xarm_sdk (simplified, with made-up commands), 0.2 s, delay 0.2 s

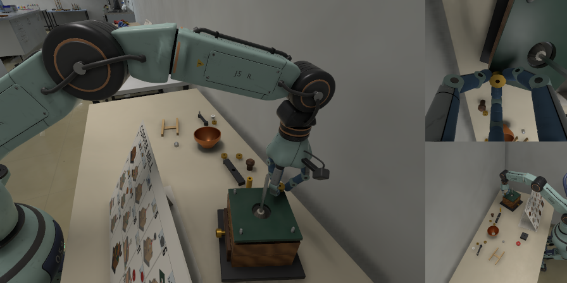R 605 -173 909, -1 0 -100, -87 50 1, 19, tips 0 -16 146, 17 10 146, -14 9 146. Base. Camera 316 -458 1303, 30 76 -57, 93 -37 -1
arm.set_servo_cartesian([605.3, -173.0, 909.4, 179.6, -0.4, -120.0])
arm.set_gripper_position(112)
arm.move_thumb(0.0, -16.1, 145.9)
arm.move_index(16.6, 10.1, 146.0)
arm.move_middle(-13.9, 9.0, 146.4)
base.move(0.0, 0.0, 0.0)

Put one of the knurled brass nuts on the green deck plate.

arm.set_servo_cartesian([605.2, -175.3, 904.9, 180.0, 0.0, -137.2])
arm.set_gripper_position(22)
arm.move_thumb(0.0, -6.6, 141.9)
arm.move_index(2.7, 1.6, 138.3)
arm.move_middle(0.0, 3.1, 139.4)
base.move(0.1, -0.1, 0.0)
